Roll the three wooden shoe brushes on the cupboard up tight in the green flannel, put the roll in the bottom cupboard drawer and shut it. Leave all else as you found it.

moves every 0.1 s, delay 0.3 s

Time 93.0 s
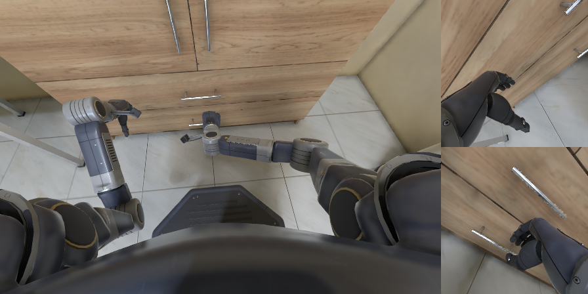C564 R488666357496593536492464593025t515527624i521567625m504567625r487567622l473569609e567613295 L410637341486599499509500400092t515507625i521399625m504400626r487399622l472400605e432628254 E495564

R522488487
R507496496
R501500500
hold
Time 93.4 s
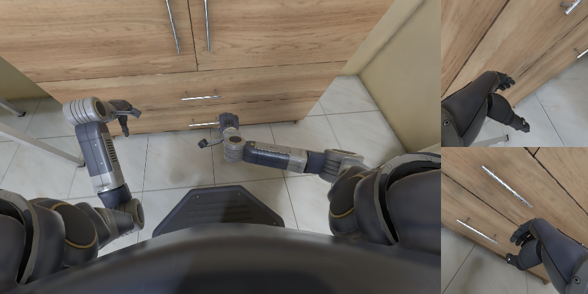C564 R505656347496593536492463593025t515527624i521567625m504567625r487567622l473569609e586612286 L410637341486599499509500400092t515507625i521399625m504400626r487399622l472400605e432628254 E495564

hold
hold
hold
hold
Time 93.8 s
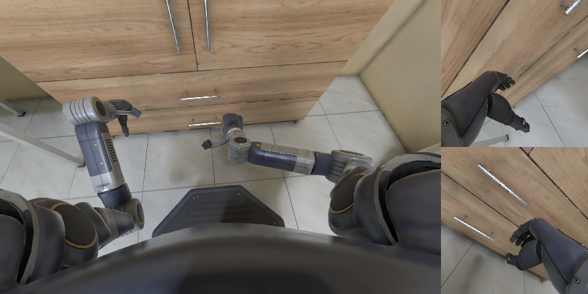C564 R507655346496593536492464593025t515527624i521567625m504567625r487567622l473569609e588611285 L410637341486599499509500400092t515507625i521399625m504400626r487399622l472400605e432628254 E495564

hold
hold
hold
hold
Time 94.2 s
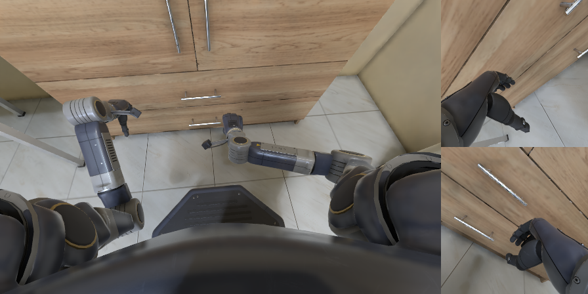C564 R507655347496593536492464593025t515527624i521567625m504567625r487567622l473569609e588611285 L410637341486599499509500400092t515507625i521399625m504400626r487399622l472400605e432628254 E495564

hold
hold
hold
hold
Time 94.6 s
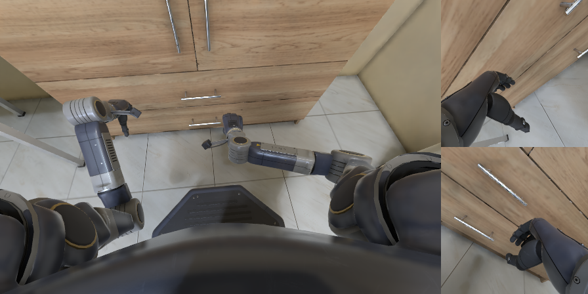C564 R507655347496593536492464593025t515527624i521567625m504567625r487567622l473569609e588611285 L410637341486599499509500400092t515507625i521399625m504400626r487399622l472400605e432628254 E495564

done
